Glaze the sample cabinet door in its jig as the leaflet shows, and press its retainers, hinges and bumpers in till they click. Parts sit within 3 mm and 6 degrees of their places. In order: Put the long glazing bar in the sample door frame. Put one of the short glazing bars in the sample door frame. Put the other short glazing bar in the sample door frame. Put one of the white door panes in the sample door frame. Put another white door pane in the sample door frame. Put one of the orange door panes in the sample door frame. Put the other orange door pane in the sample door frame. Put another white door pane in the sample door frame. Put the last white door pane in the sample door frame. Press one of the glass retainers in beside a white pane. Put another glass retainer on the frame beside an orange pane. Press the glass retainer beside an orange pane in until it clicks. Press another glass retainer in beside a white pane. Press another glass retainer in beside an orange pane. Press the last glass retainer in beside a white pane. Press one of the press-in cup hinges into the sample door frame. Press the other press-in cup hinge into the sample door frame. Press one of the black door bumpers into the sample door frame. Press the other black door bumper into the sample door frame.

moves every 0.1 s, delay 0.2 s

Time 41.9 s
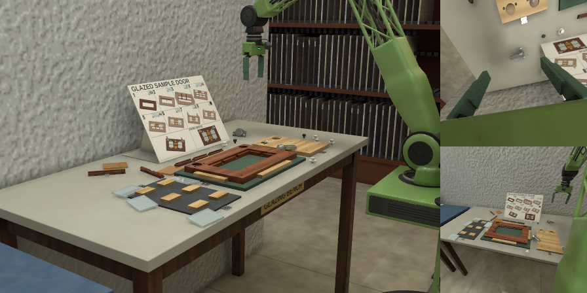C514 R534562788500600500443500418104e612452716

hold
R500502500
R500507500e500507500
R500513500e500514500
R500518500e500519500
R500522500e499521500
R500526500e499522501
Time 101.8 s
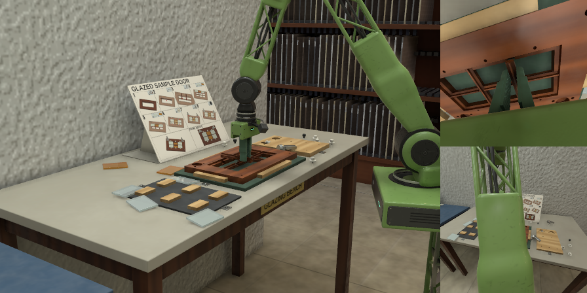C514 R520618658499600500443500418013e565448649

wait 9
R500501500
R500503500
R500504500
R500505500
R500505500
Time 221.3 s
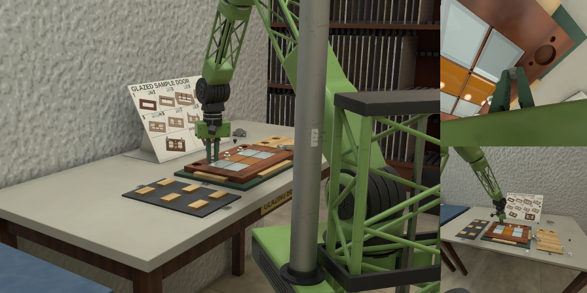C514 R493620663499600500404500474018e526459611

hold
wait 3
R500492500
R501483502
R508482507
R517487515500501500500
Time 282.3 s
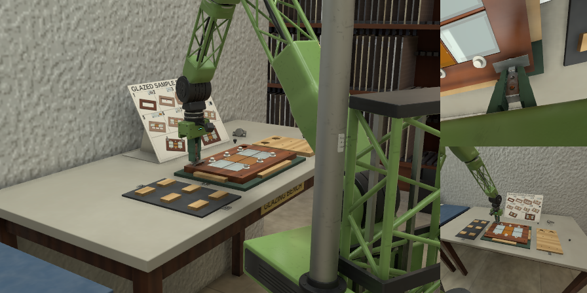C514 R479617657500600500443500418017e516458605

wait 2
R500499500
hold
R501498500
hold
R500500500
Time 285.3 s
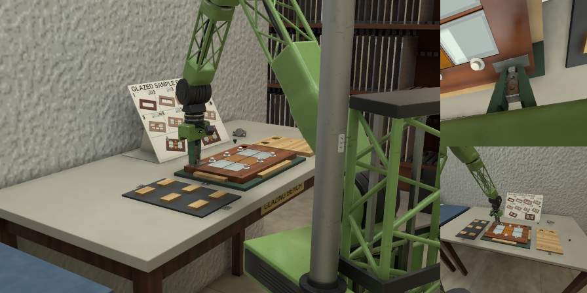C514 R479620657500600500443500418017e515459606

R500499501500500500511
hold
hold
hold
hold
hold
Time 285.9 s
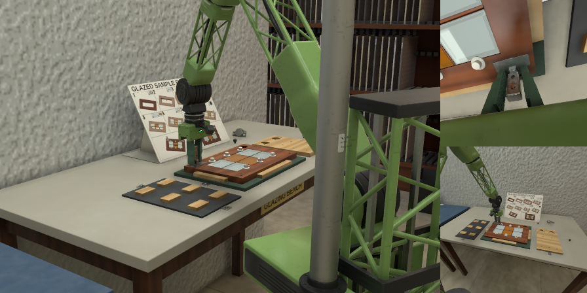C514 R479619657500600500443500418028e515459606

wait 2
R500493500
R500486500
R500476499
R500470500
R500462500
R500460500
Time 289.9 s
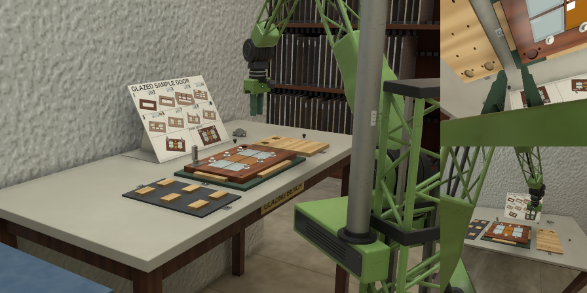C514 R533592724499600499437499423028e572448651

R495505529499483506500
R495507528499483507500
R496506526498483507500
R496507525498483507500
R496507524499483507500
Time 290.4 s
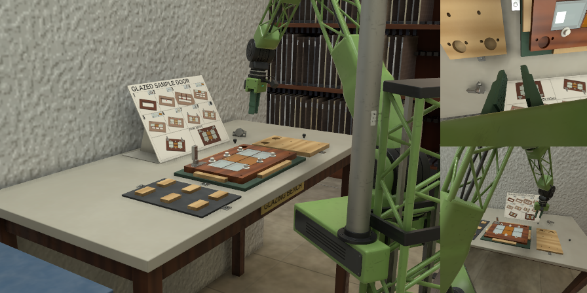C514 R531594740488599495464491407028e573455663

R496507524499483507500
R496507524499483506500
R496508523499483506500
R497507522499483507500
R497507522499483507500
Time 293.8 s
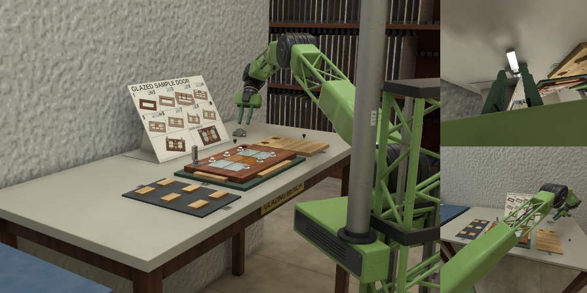C514 R524616798478583449592500460028e569530724

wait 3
R500503498500501500500
R499507496
R499510495501502501500
R499511494502502501500
R499511493
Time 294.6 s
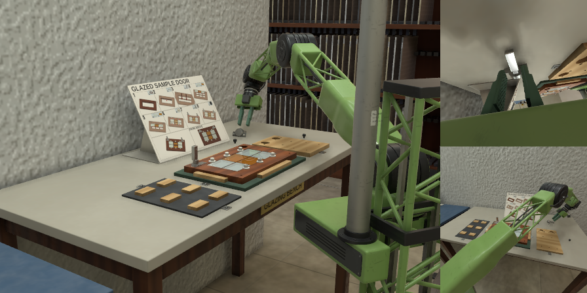C514 R524618797477583449591500459028e569529724

R496512493
R496512494500501500500
R498508496
R499505498
R499503499
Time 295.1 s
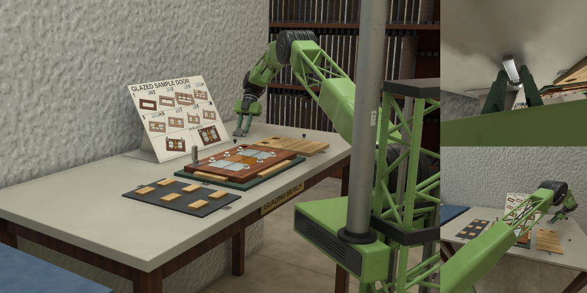C514 R522624793476584451590501457028e568526722

R500501499
hold
hold
R500500500500500500479
hold
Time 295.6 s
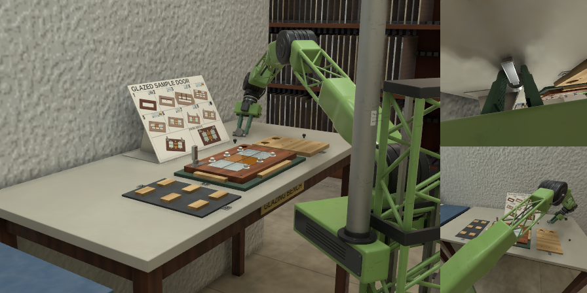C514 R522625793476584451590501457028e568526722

hold
hold
hold
hold
hold
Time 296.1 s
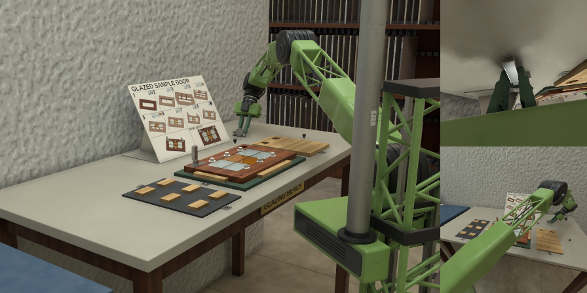C514 R522625793476584451590501457017e568526722

hold
R500492500
R501484500
R503480496502500498500
R505483492504501496500
R508485489507503493500
R512490488510504489500
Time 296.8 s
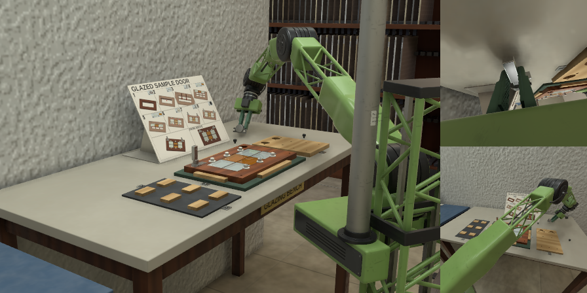C514 R523620792477585452590501457017e569522720

R513493487512504487500
R512495488513504487500
R512496489513504487500
R512497489513504487500
R512497489513504487500
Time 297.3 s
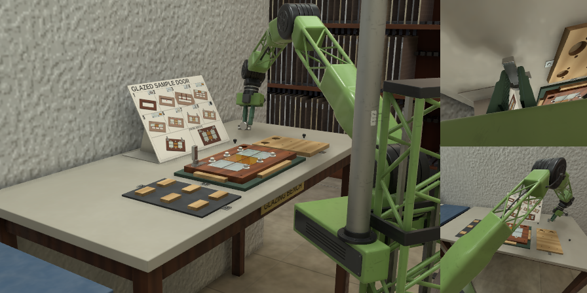C514 R529615786490595470586493450017e567501708

R512498489513504487500
R512498489512504486500
R511497489512505486500
R511498489513505487500
R512497489513504487500
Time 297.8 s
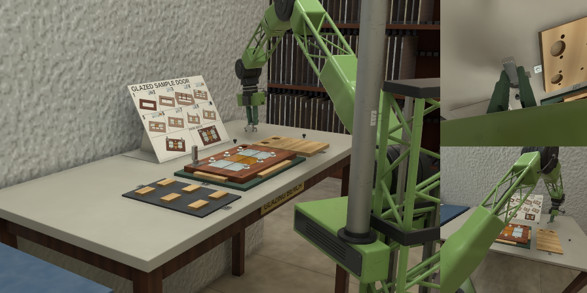C514 R535614780512599493579486441017e563487695

R512497489512504487500
R512498490512504487500
R512497489513505487500
R511498489513505486500
R511497489513504486500
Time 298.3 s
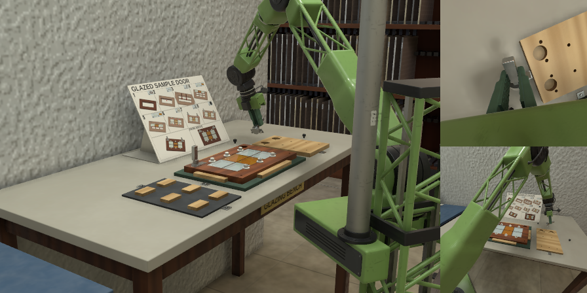C514 R542613774535593514570483431017e558479686

R511497489512504487500
R512497488512505487500
R512498488513505486500
R511498487513505486500
R511497487513505487500
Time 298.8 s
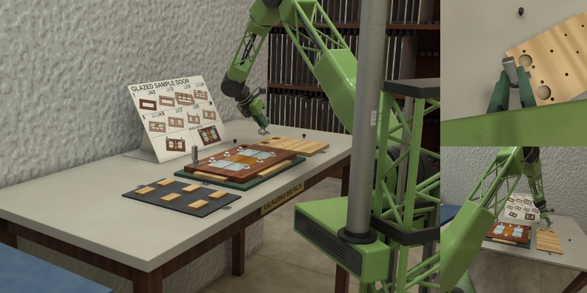C514 R548611767557576529560485422017e551478681

R512497486513505487500
R512499485512505487500
R511499485512505486500
R511500485512504487500
R509502486511504488500
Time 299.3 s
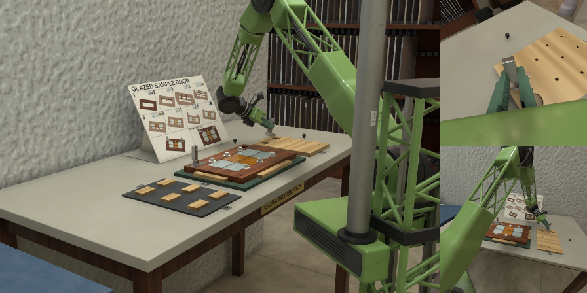C514 R554610760576552539550492414017e543482680

R507503488510504490500
R505504492507503493500
R503504496504501495500
R501504498502501497500
R501504499
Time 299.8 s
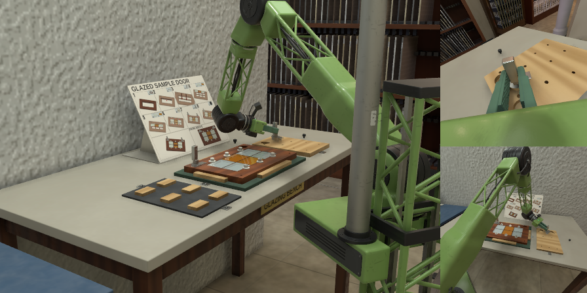C514 R559611753586529541543499410017e535490683

R501502500
R500502500
hold
hold
hold
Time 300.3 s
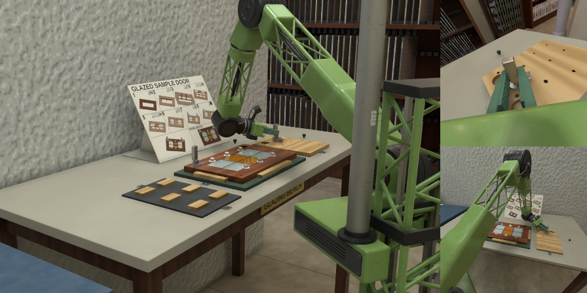C514 R559613753588525541543500409017e534493685

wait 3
R500501500500500501510
R500501500500500501509
R500500500
hold
hold
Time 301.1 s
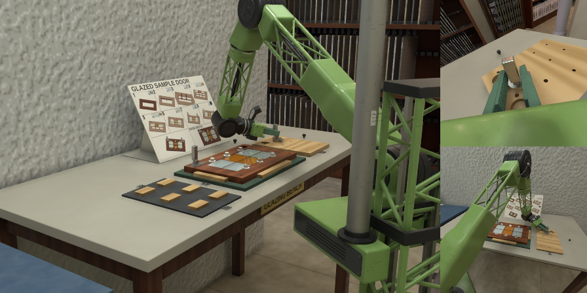C514 R559613753587525541543500410026e534493685

hold
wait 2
R499500500499500502500
R498500499497500505500
R497499499495500509500
R497501499494500513503
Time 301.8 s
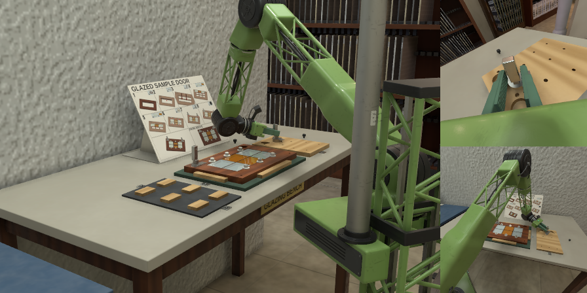C514 R559613753587528541543500409026e534492684

R497501498493500515500
R497502498492500517500
R497501499492500518500
R498501499492500518500
R498502499492500517500
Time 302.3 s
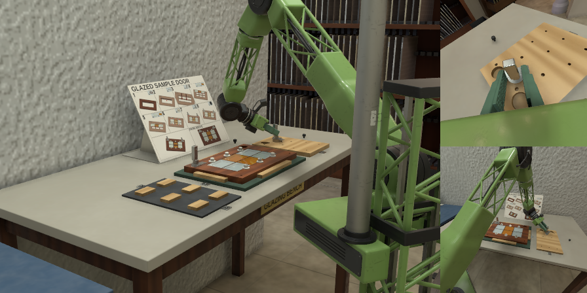C514 R557613752576554536542500409029e541482679

R498502499492500517500
R498502499492500518500
R499502500492500518500
R499503499491500518500
R498504499491500518500
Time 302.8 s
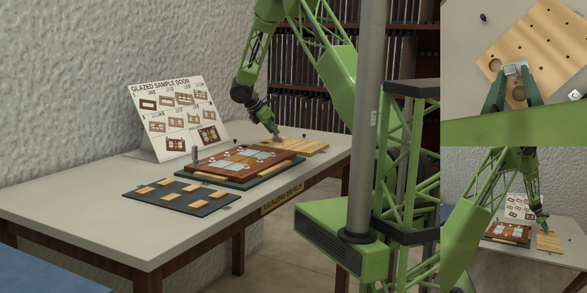C514 R556614751554580526542500409029e554471675

R498503499492500518500
R498503499492500517500
R499503499491500517500
R498503499491500517500
R498503499493500516500
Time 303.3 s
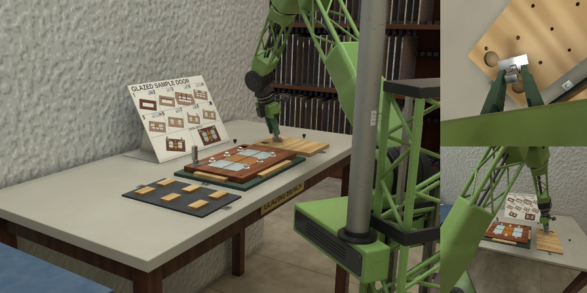C514 R555616751526596512543500409029e567466676

R499502498494500513500
R499502498496500509500
R498502499497500506500
R499501499498500504500
R500501500498500503500
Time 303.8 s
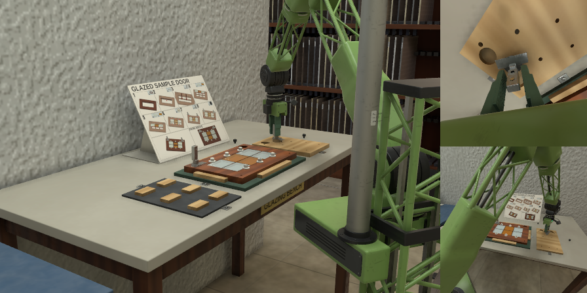C514 R554617751503600502543500409029e576466679

hold
hold
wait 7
R500501500
R500502500
R500504500
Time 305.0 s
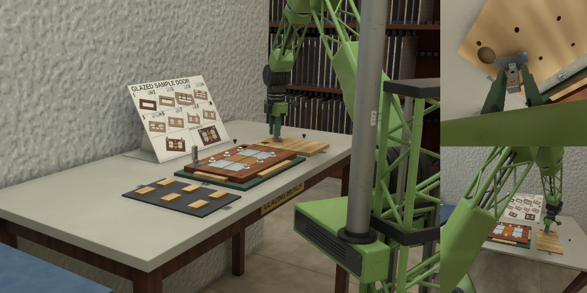C514 R554618751500600500543500410029e578466680

R500504500500501500500
R501505500
R501505500
R500505500
hold
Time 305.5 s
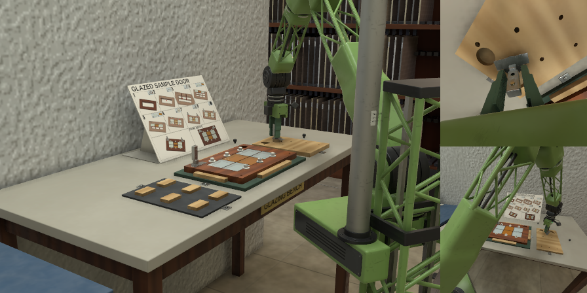C514 R554619751500600500542500409029e578467681

R500502500
R500502500500500500478
R500501500
hold
hold
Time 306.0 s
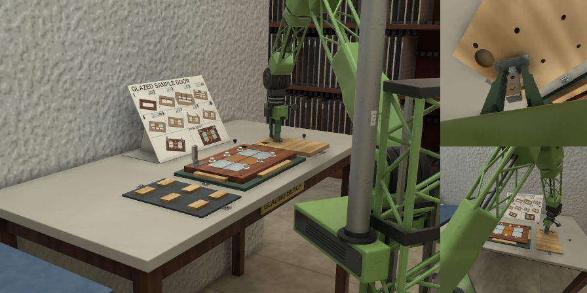C514 R554621751500600500542500409029e577468682

hold
hold
hold
hold
R498494498500501500500
R496488495500503500500
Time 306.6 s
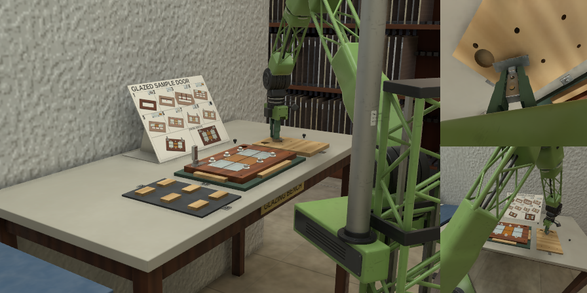C514 R554621751500600500542500409017e577468682

R491485490500507500500
R486486486500511500500
R482488482500515500500
R481491481500517500500
R480494481500517500500
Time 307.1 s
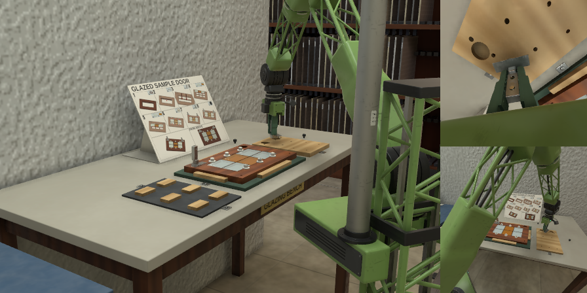C514 R551616747500600500532500405017e576464676

R481495480500516500500
R481497481500517500500
R481498482499517500500
R481499481499517500500
R482499481500517500500
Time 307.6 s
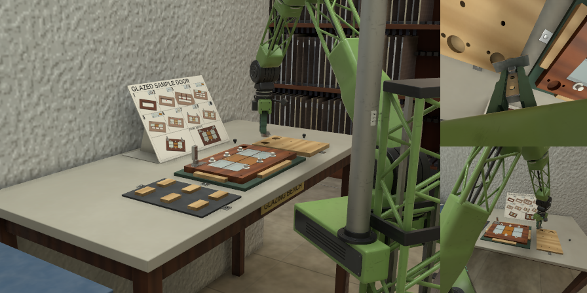C514 R540612736500600501501501400017e570460669

R482500481500517500500
R481501481500516500500
R480502480500516500500
R480502480500517500500
R482503482500515501500
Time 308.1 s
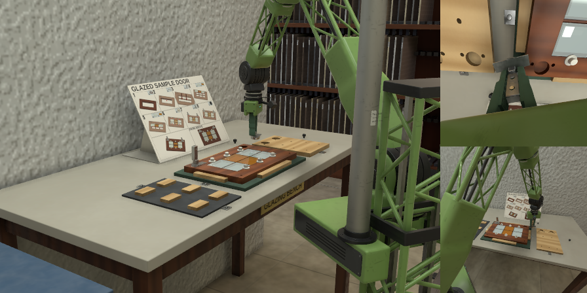C514 R530612726500600500469500405017e564458663

R485504485500511501500
R489504488500508500500
R492504492499506500500
R495503495499504500500
R498502498500502500500
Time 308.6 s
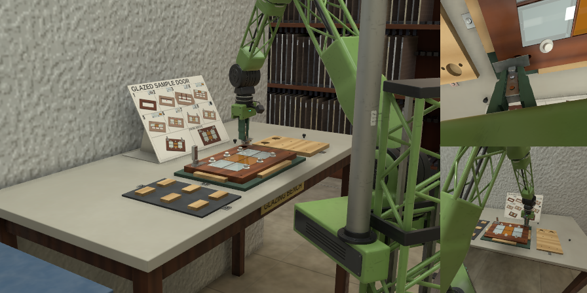C514 R521614717500600501447500415017e558457659

R499501499
hold
hold
hold
hold
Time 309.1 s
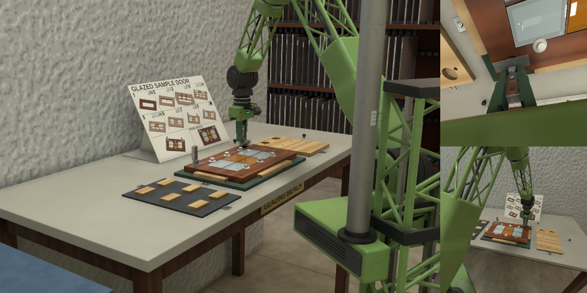C514 R519615715500600500444500417017e557458659

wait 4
R500501500
R499502501
R499503501
R499503500
R500504500
R500504500
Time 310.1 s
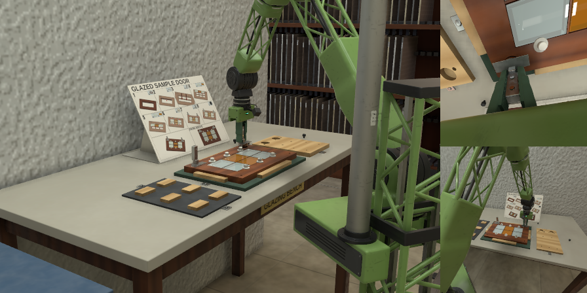C514 R519616716500600500444500417017e556459659

R500504500
R500504500
R500505500
R500504500
R500503500
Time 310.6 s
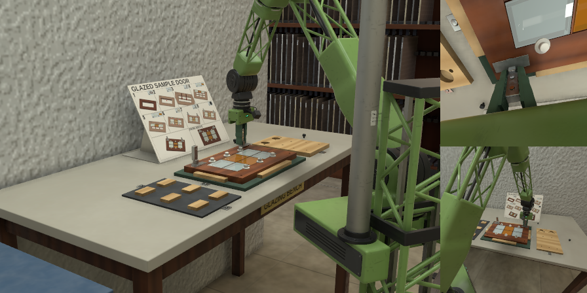C514 R519619716500600500444500417017e555460661

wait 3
R500503500
R500506500
R500508500
R500510500
R500511500
R500512500
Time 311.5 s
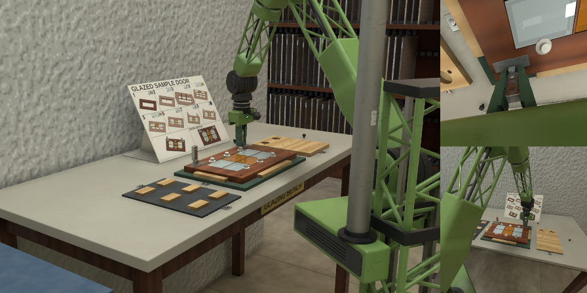C514 R519620716500600500444500417017e555461661

hold
R500511500
R500508500
R500504500
R500501500
R500499500
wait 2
R500499500500501500511
hold
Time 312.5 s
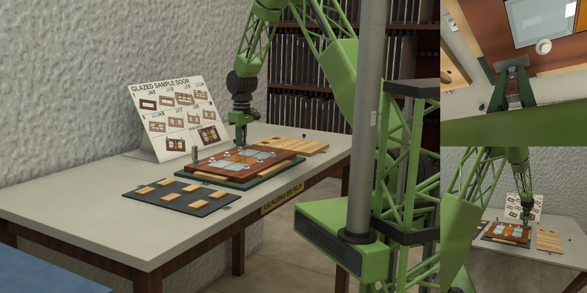C514 R519620716500600500444500417017e555461661

R500499500500500500500
hold
hold
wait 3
R500493500
R500483500
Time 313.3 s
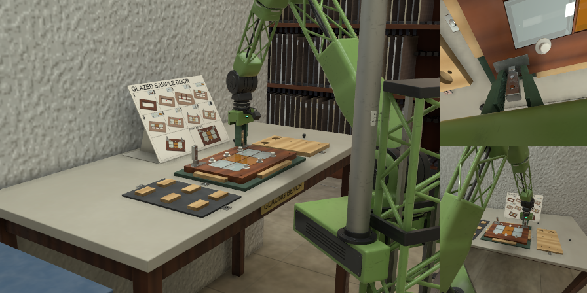C514 R519619716500600500443500418028e555460661

R501470500
R500461501
R499455506500502500500
R498457514500505500497
R497474530500510500500
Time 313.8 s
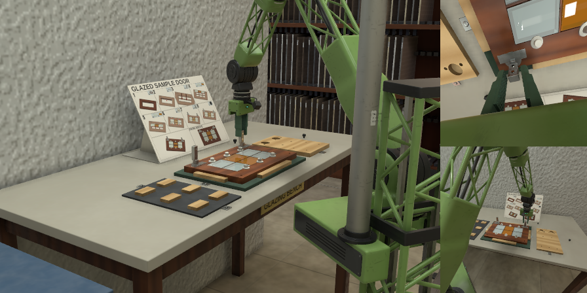C514 R519607716500600500443500418028e559454655

R495494545500514500500
R493510553499516500500
R494516551500517500500
R494522549500517500500
R494526546500516500500
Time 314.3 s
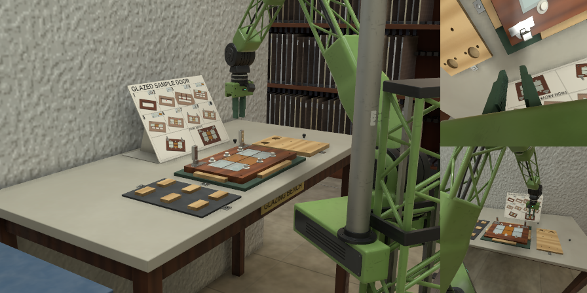C514 R517597734500600500428500431025e561457660

R496527539501514500500
R497525528501511500500
R498521517501507500500
R499517509501505500500
R499510503
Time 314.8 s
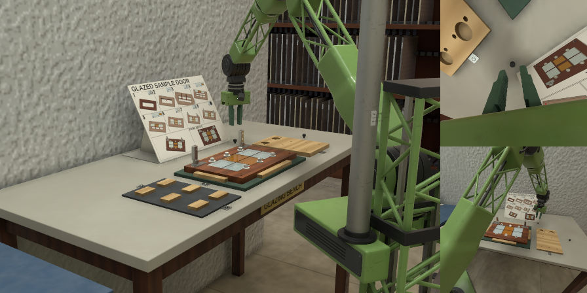C514 R515609756500600500412500453025e557472678

R500506501500501500500
R500504500
hold
R500500500
hold
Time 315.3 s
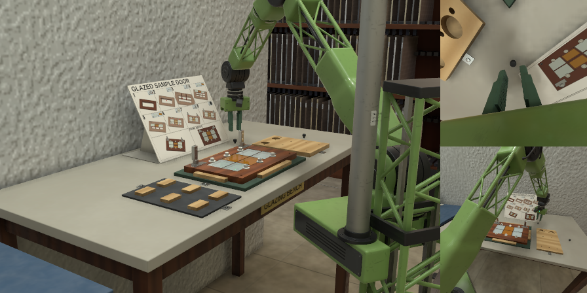C514 R514615758500600500409500457025e555476681

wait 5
R500504500
R500508500
R501512500
R501513500
R500515501
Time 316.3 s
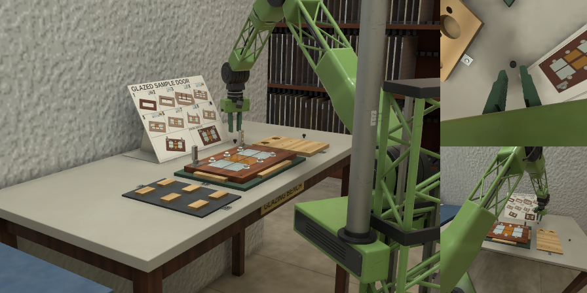C514 R514617758500600500410500457025e555477682

R500516501
R500513500
R500510500
R500506500
R500503500
